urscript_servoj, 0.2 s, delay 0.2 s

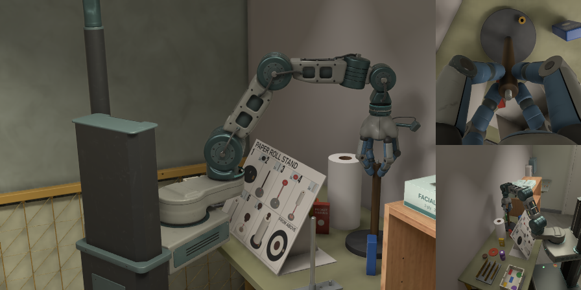R joints 11 47 25 76 0 79 157, 448 -400 241, 0 0 -100, -81 58 0, 20, tips 0 -19 156, 19 0 157, 0 20 158, -20 0 157. Torso joints 589. Base. Camera -1121 -1092 808, 75 60 -28, 62 -78 -3
servoj([0.1980, 0.8203, 0.4387, 1.3284, 0.0038, 1.3763, 2.7429])
rq_move(223)
set_thumb([0.000, -0.019, 0.156])
set_index([0.019, 0.000, 0.157])
set_middle([0.000, 0.020, 0.158])
set_ring([-0.020, 0.000, 0.157])
set_torso([0.589])
set_base([0.000, 0.000, 0.0000])

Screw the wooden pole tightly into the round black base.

servoj([0.1913, 0.8277, 0.4431, 1.3323, 0.0022, 1.3683, 2.8033])
rq_move(200)
set_thumb([0.000, -0.026, 0.157])
set_index([0.027, 0.000, 0.157])
set_middle([0.000, 0.027, 0.157])
set_ring([-0.027, 0.000, 0.157])
set_base([0.000, 0.000, 0.0001])
